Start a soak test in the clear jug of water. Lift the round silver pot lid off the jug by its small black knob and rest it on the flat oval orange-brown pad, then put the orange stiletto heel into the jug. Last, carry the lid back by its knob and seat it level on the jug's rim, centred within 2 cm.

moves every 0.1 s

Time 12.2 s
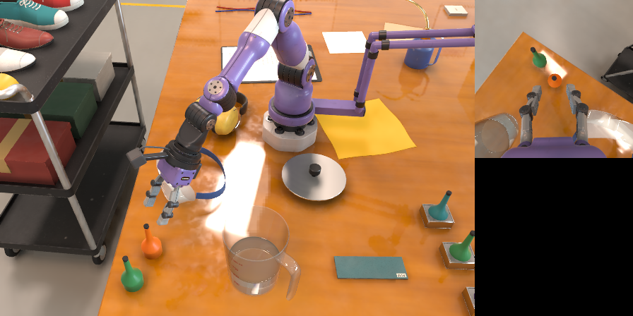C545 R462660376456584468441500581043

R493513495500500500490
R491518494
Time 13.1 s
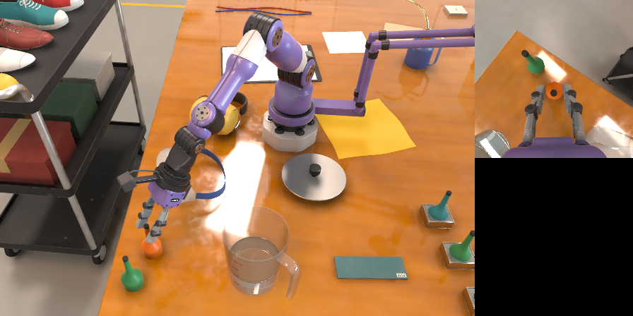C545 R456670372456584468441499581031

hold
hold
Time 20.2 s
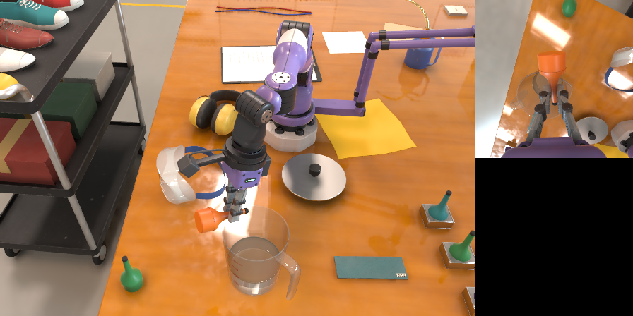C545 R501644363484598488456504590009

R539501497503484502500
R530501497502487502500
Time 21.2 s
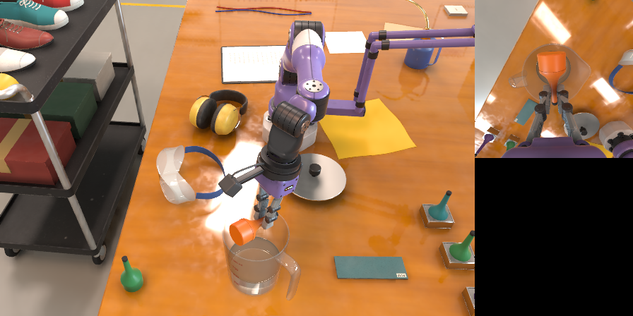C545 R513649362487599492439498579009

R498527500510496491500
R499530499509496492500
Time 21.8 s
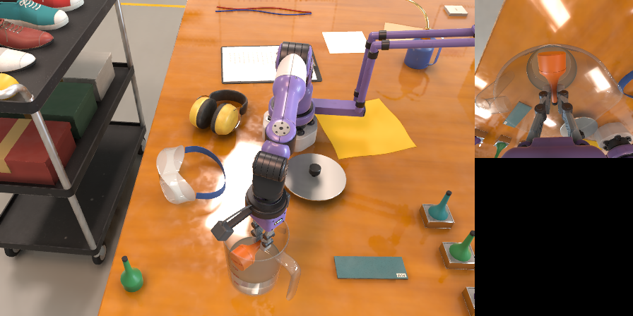C545 R512666362498600504435495576009

R500511500
R500506500
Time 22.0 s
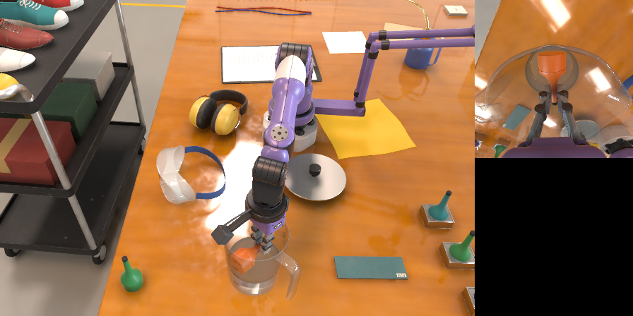C545 R512668362498600504435495576009

hold
hold
hold
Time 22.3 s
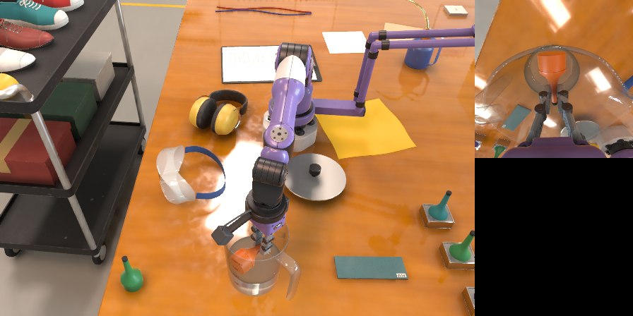C545 R512668362498600504435495576009

R500500499500500500519
hold
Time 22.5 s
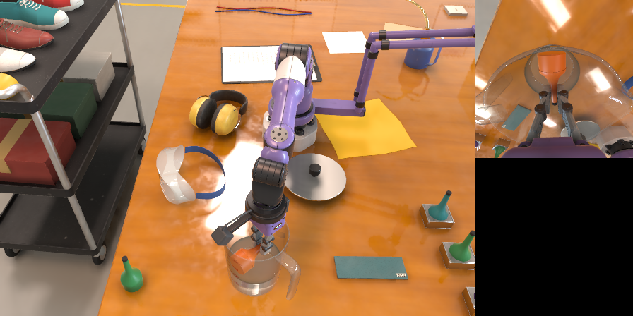C545 R512668362498600504435495576009

hold
hold
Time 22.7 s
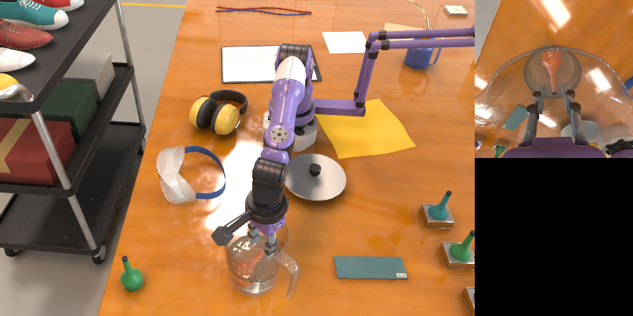C545 R512668362498600504435495576028

hold
hold
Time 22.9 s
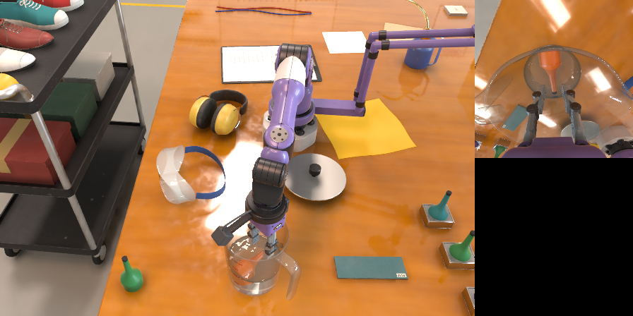C545 R512668362498600504435495576028

R500496500
R500490500
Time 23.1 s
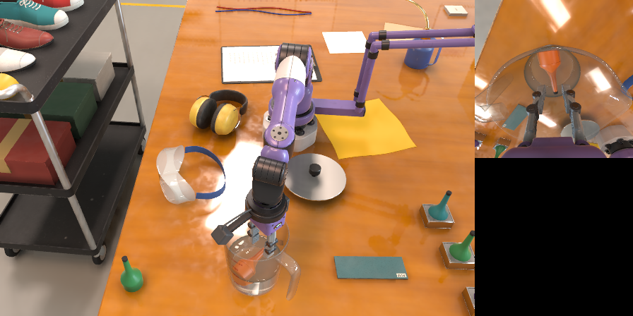C545 R512667362498600504435495576028

R499483500497498501500
R498479499493496504500
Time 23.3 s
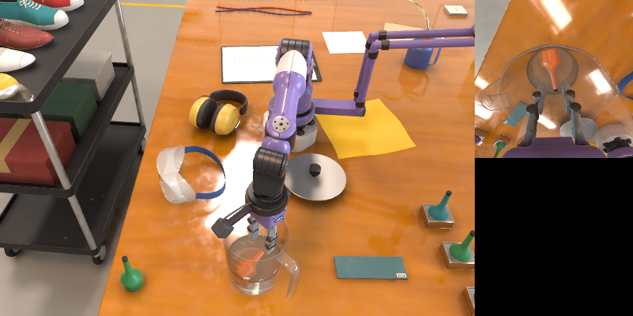C545 R512663362496600501434497575028

R497477499490494506500
R497477498488493507500
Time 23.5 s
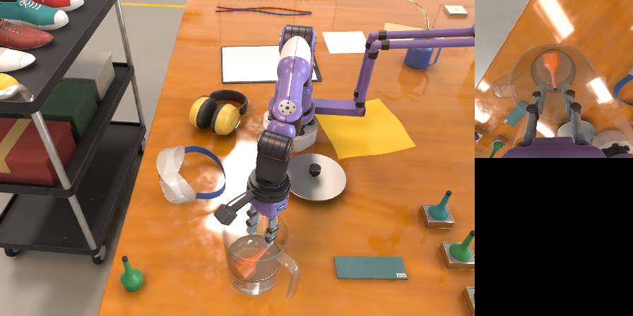C545 R511657362492599492430500571028

R497477498487493507500
R497477498487493507500
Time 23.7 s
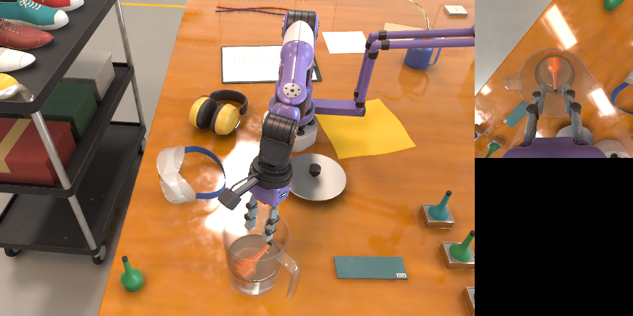C545 R510652361487597481426503567028

R498479499487492508500
R499481501487492508500
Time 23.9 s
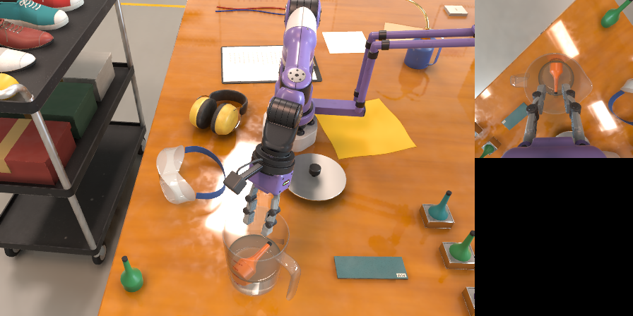C545 R510648361482594470422505562028

R501483504489493507503
R503486506490495506500
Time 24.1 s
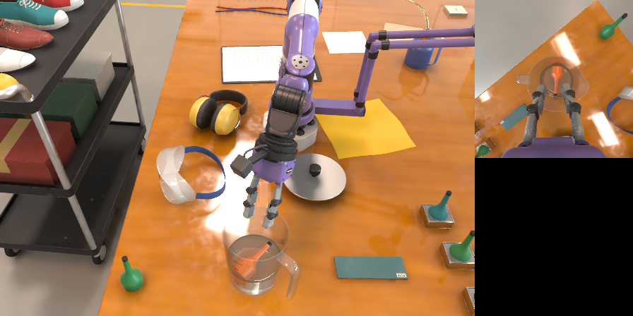C545 R510644362479590461419506558028

R507490513493501505507
R513493524498510503500
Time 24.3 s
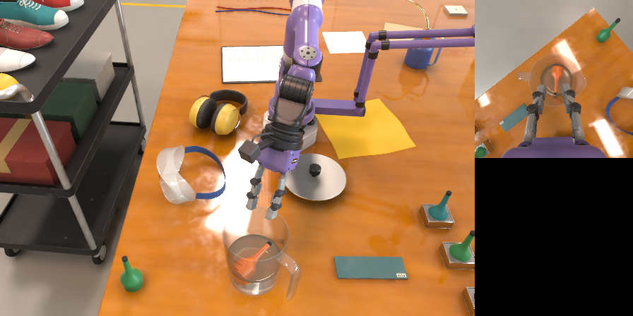C545 R512642366475587458420506560028

R519497533500515502511
R524503539501516502500
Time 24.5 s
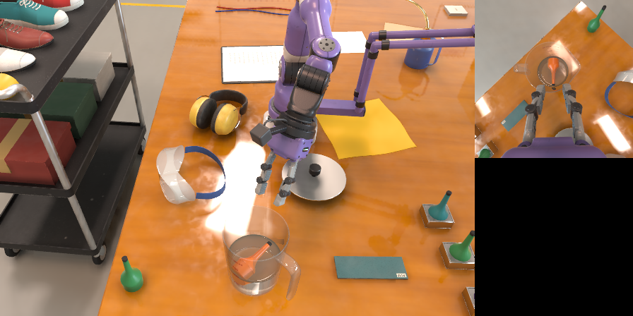C545 R517642374469586461428505569037

R526506543502516502513
R527506544502515502500
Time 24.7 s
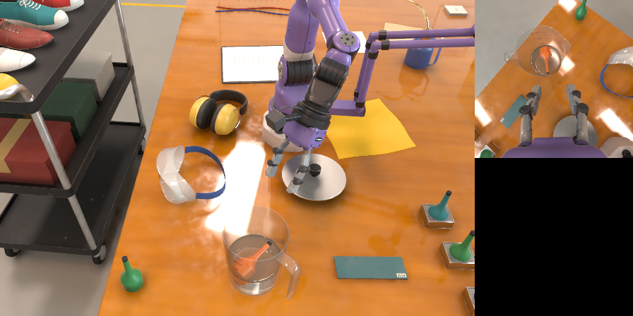C545 R523643383463586465436504577044

R527506543501514502504
R527507544501513502500
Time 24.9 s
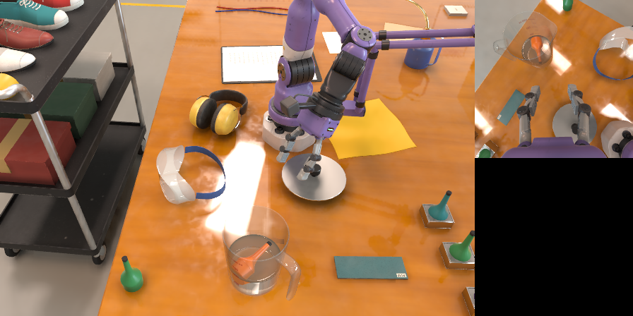C545 R529644393458585468444503583048

R527509544502512501505
R527511543502512501500
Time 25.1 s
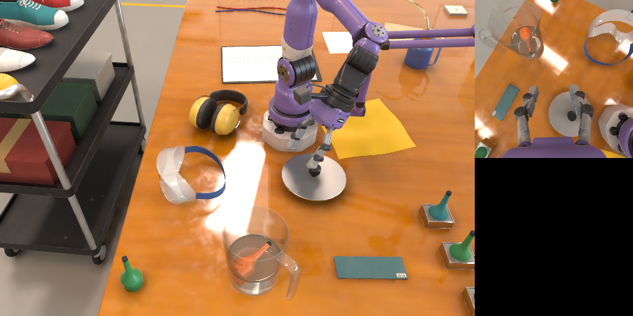C545 R535646403454585472451502587053

R526517540501512502504
R523526537501512502500
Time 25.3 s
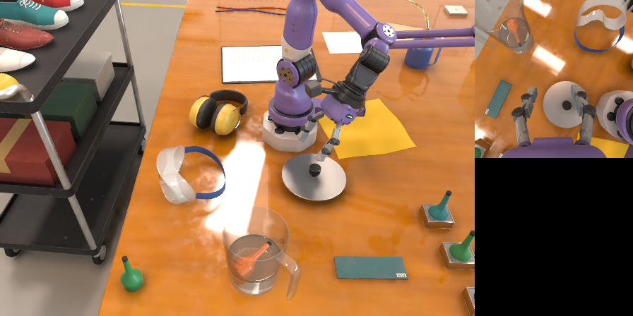C545 R540650411450583476458502591057

R519533532501513502500
R514537525501514502500
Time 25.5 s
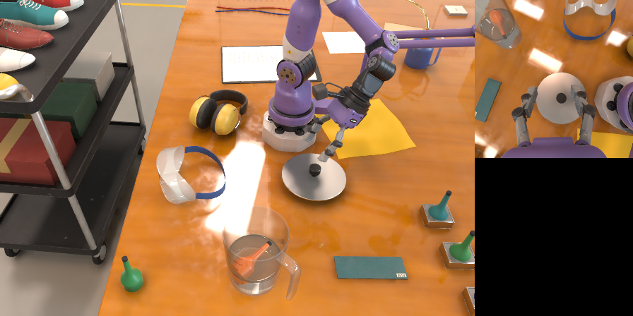C545 R544658417446582480467501594057

R509533518501512501503
R506524511501508500500
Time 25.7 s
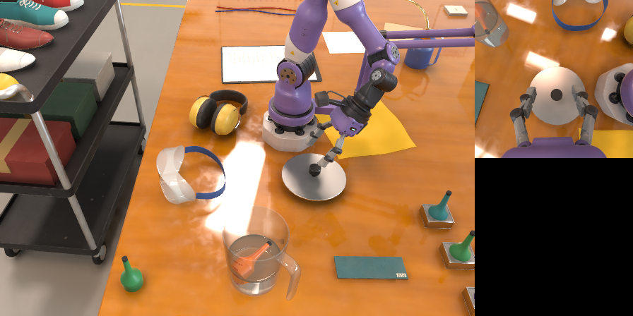C545 R545665421444581484474501597060

R504514505501505499500
hold
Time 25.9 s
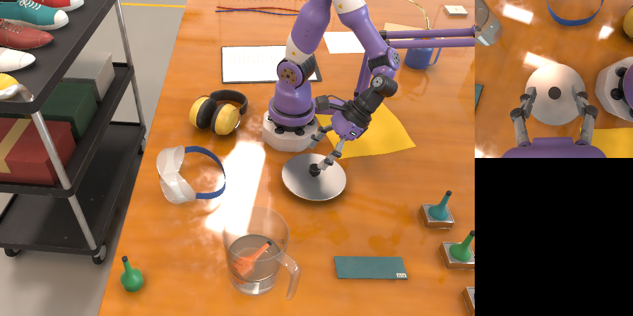C545 R546667421444582486477500597060

hold
R500500500
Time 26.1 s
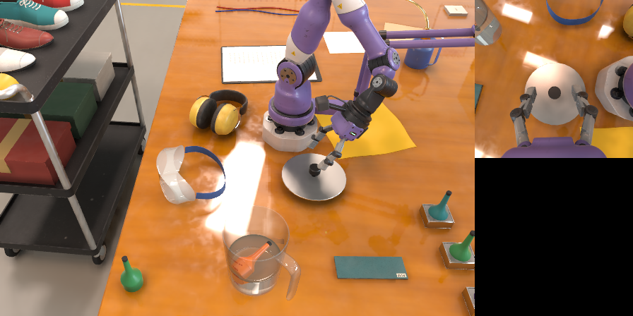C545 R546667421444582487477500597060

hold
R500504500500500500496
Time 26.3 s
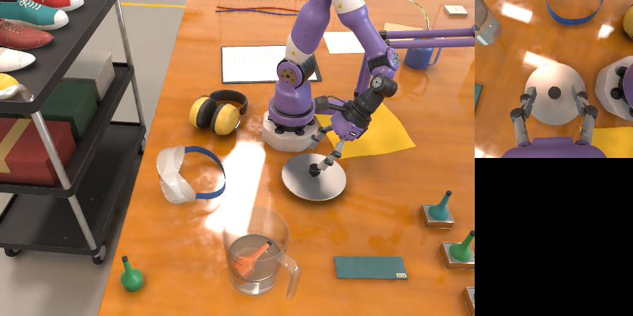C545 R546667421444582487477500597060

R500511500
R500518500501500500489
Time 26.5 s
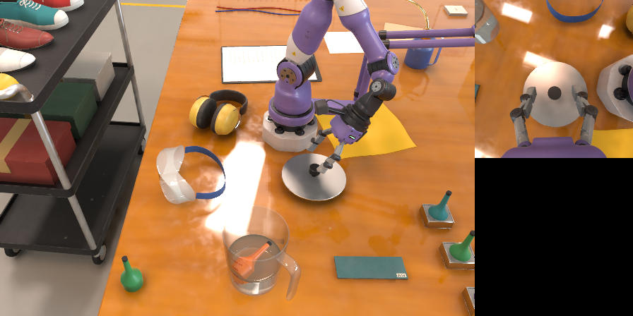C545 R546671421444582487477500597059

R500523500
R500522500500500500493
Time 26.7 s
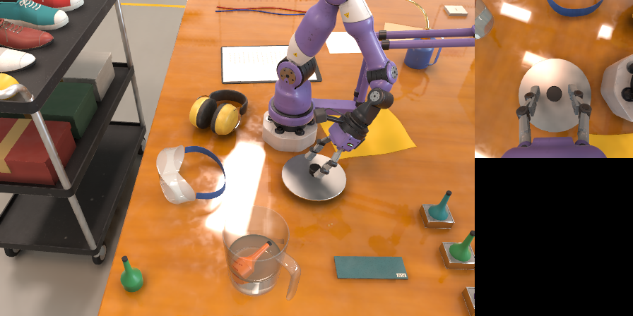C545 R546676421444582488477499597048

R500517500
R500510501
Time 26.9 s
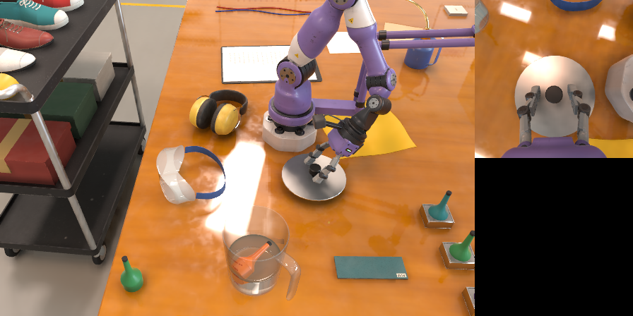C545 R546679421444582487478500597047

hold
hold
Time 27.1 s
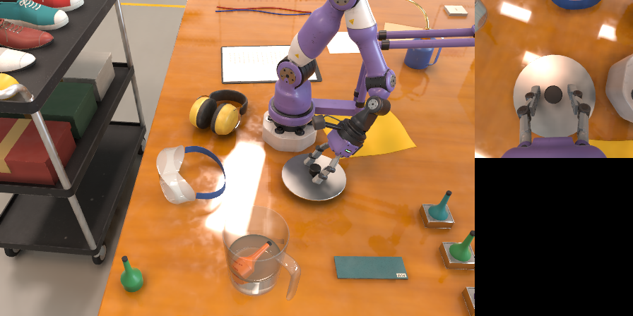C545 R546680422444582487477500597047

hold
R500500500500500500460
R500500500500500500460
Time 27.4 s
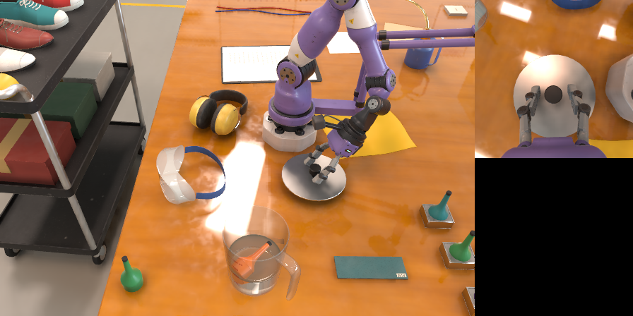C545 R546680422444582487477500597047

R500500500500500500460
hold
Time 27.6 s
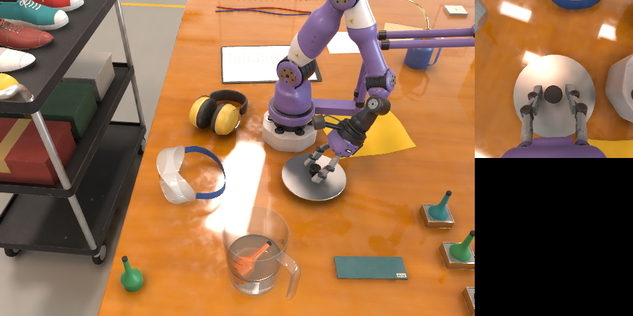C545 R546680422444582487477500597031

R500500500500500500460
hold
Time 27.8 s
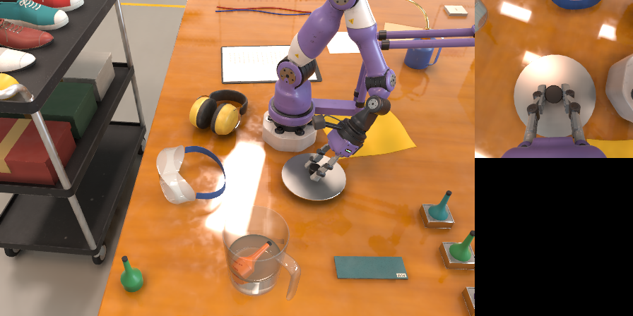C545 R546680422444582487477500597026

hold
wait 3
R500493500
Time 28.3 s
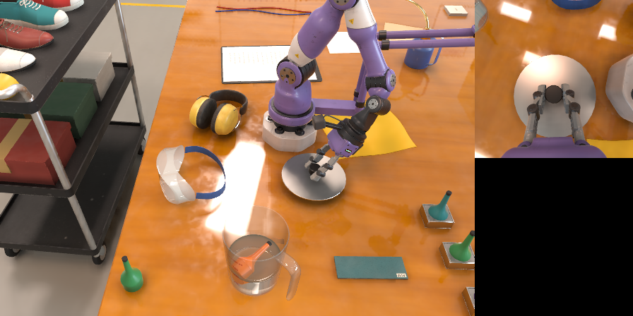C545 R546680422444582487477500597026

R500484499
R500470498500498500500
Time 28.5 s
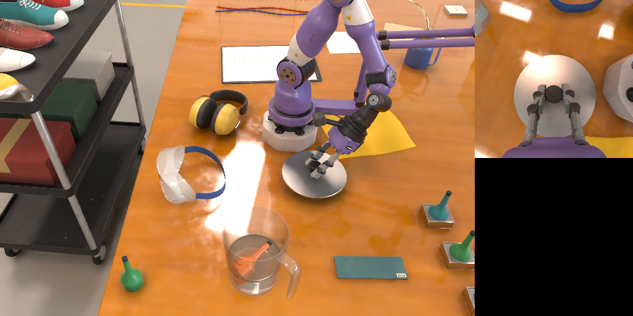C545 R546676421444582487477500597026

R499457496500494500500
R496451492500490500500
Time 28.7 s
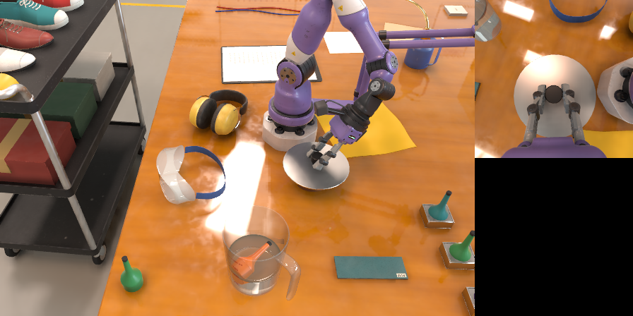C545 R546667421445582485473500596026

R493451488500487501500
R489454481499487501500
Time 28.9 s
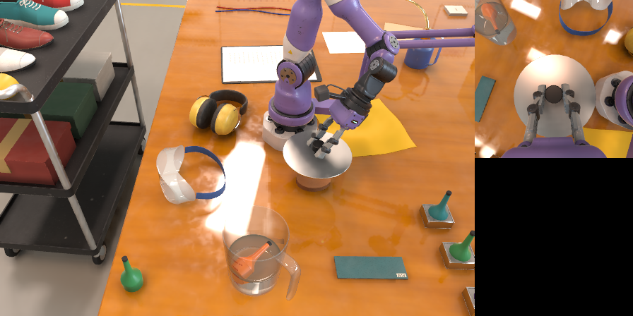C545 R544656418448583480463500593026

R484459474499488501500
R479469466499489502500
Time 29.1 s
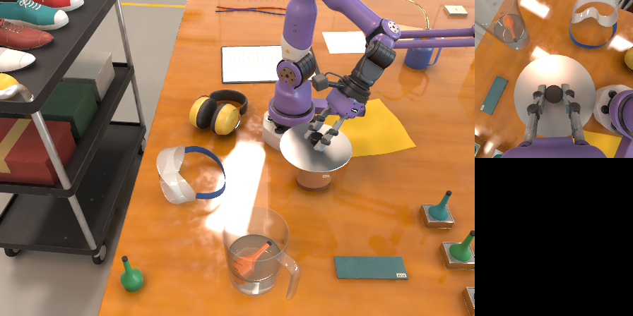C545 R541647413450583475455500589026

R475480459499490502500
R472489455499490501500
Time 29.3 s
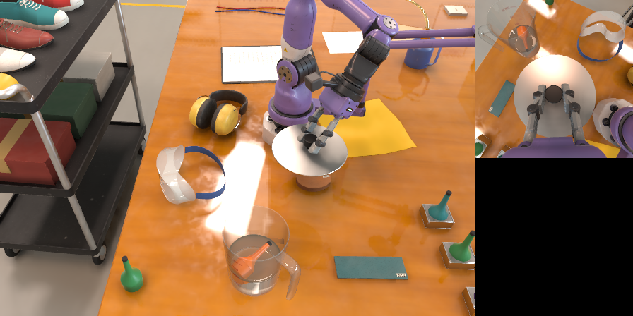C545 R536642404451583471449499586026

R472495454499490501500
R472498454499490501500
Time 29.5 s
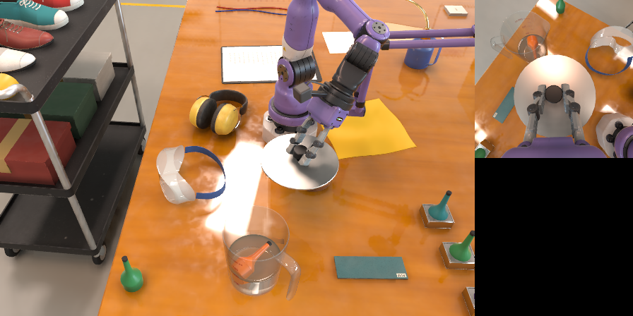C545 R529641394454583468443499582026

R472499453498489501500
R473499453498487501500
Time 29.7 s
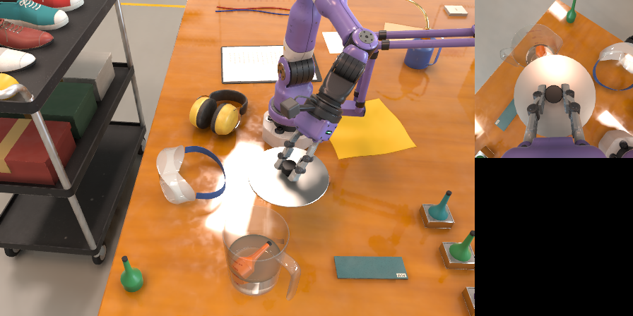C545 R523641383456583465436499577026

R473499454499487501500
R473499456499487500500
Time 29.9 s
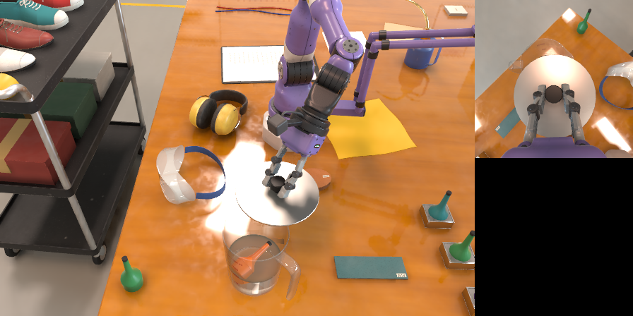C545 R517641373460583461429499570026

R476499460498487500500
R482499470498490501500
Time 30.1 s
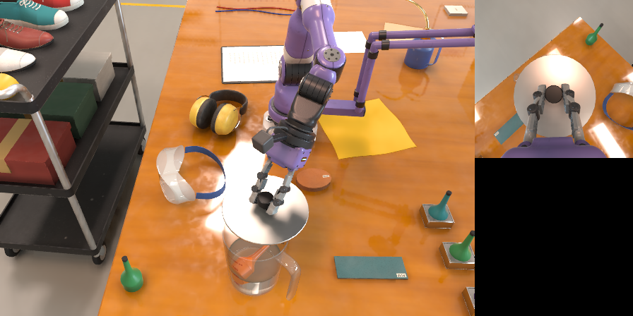C545 R512641364464583456422500563026

R489499481499494501500
R495499490499497500500
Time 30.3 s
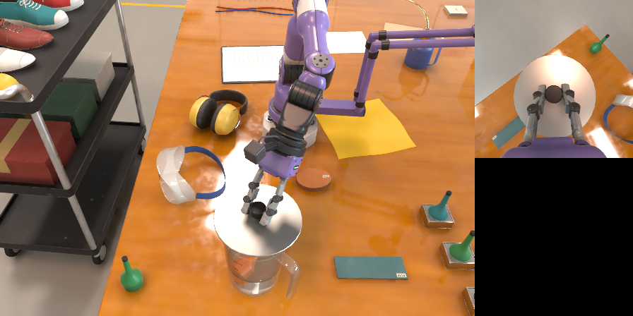C545 R509641360466582455420500559026

hold
hold
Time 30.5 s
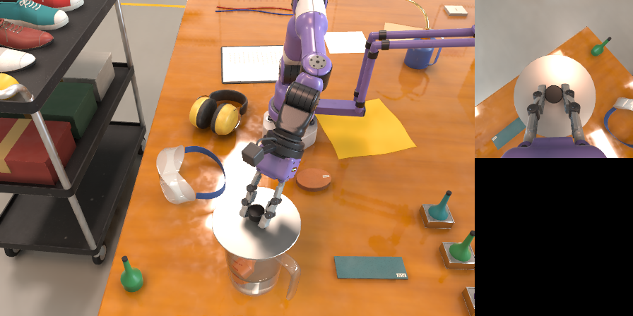C545 R509641359467582454419500559026

hold
R500504500
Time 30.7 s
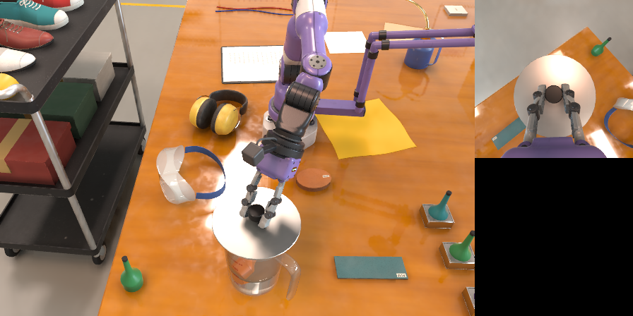C545 R509641359467582454419500559026

R500509500
R500510500
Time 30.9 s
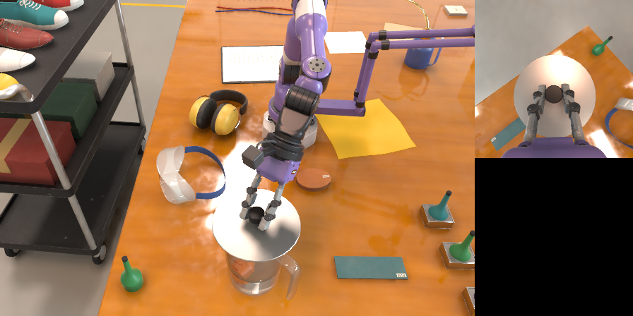C545 R509643359467582454419500559026

R500509500
R500508501
